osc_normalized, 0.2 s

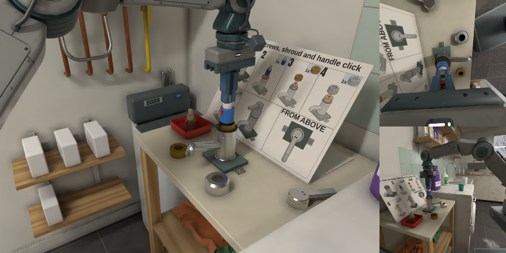R 668 -82 964, 0 0 -100, -94 34 0, 9. Base. Camera 97 -405 1235, 70 54 -47, 61 -80 -1

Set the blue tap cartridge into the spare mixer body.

[0.003, 0.000, -0.034, 0.002, -0.006, -0.005, 1.00, 0.000, 0.000, 0.000]
